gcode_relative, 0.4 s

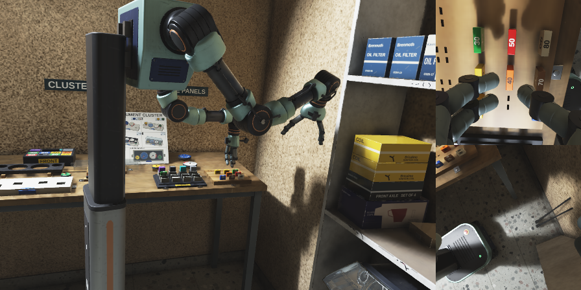R 608 -132 317, 9 42 -90, 85 -50 -15, 126, tips 0 -75 146, 12 74 147, -12 74 147. L 540 264 89, 0 1 -100, -18 -98 -1, 17, tips 0 17 145, 12 -17 147, -12 -17 146. Base. Camera -286 -1057 561, 48 85 -24, 88 -47 7

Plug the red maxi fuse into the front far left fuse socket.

T2 G91 G1 X35.5 Y-6.9 Z-23.7 A-0.5 B0.3 C-0.1 S17.3
